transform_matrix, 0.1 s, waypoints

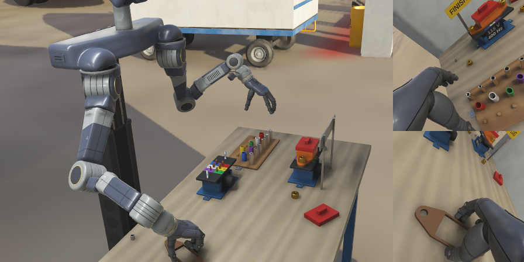R 450 -376 864, 0 0 -100, 38 93 0, 61, tips 15 8 124, 24 82 125, 6 87 125, -10 40 66, -21 39 60. L 374 424 1007, 0 0 -100, -100 0 0, 96, tips 15 12 123, 21 -106 124, 4 -106 125, -13 -107 122, -28 -104 102. Base. Camera 992 -1176 1668, -47 79 -40, 87 48 -7
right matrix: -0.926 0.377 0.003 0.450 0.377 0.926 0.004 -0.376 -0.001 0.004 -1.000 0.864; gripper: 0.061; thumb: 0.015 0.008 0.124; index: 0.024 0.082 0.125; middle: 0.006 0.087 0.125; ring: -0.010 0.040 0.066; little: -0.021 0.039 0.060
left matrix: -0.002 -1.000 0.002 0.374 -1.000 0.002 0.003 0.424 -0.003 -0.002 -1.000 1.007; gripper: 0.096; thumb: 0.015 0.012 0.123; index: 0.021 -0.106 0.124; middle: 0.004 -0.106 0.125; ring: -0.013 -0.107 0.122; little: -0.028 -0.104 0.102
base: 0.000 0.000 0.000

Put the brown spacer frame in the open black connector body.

right matrix: -0.926 0.378 -0.004 0.449 0.378 0.926 -0.001 -0.377 0.003 -0.003 -1.000 0.862; gripper: 0.043; thumb: 0.015 0.012 0.124; index: 0.024 0.077 0.125; middle: 0.006 0.082 0.125
left matrix: 0.001 -1.000 0.003 0.374 -1.000 -0.001 0.009 0.424 -0.009 -0.003 -1.000 1.008
